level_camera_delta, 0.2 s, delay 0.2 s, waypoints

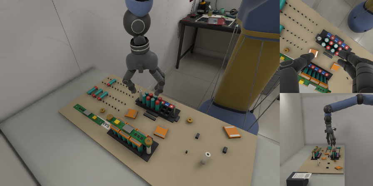R 2 380 438, 6 100 5, 99 -6 -10, 74, tips 0 -49 177, 15 47 178, -15 47 178. Base. Camera 529, -3 67 74, 100 5 0

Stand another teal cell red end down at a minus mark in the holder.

R460508517498483500501t500499500i500501500m500501500 B500500500
